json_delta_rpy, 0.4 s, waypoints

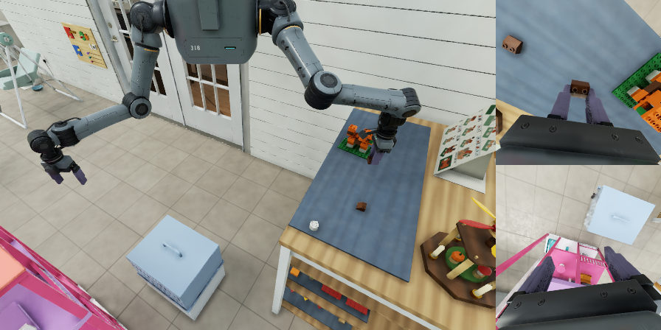R 415 -602 947, 0 0 -100, 0 100 0, 94. L 275 659 982, 0 0 -100, -100 8 0, 31. Base. Camera 1065 198 1698, -71 -6 -70, -6 100 -2

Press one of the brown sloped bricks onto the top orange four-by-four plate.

{"right": {"position": {"x": 0.1, "y": -0.3, "z": 0.2}}, "left": {"position": {"x": -83.0, "y": 2.4, "z": 18.9}, "rotation": {"roll": 0.1, "pitch": 0.2, "yaw": 25.4}, "grip": 0.00}}
